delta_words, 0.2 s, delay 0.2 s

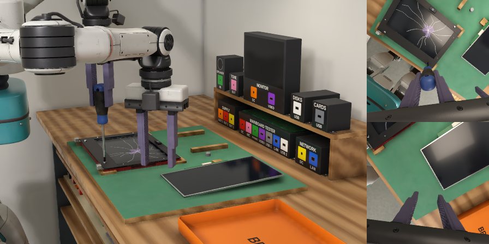R -61 391 1166, 0 100 0, 95 0 -30, 50. L -207 299 1357, 0 100 0, 92 0 -39, 31. Base. Camera 489, 0 25 97, 100 2 0

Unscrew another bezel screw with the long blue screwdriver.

R right 0 L up 7 tipaway 0 close 31 B500500500
